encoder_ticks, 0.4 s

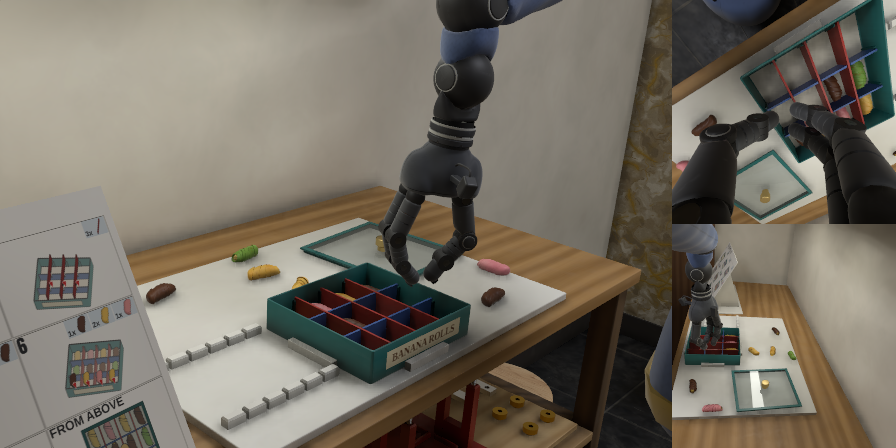R joints 99 41 -111 129 -68 -8 118, 591 -139 96, 8 9 -99, 53 84 12, 12, tips 0 -18 176, 15 17 178, -15 17 178. Torso joints 663. Base. Camera -30 718 533, 63 -69 -34, -72 -69 5
3176,2512,781,3512,1273,1955,3390,12,0,-18,176,15,17,178,-15,17,178,663,0,0,2048

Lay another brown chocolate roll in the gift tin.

3180,2643,760,3572,1236,1894,3741,12,0,-19,177,15,16,178,-15,17,178,667,0,0,2048
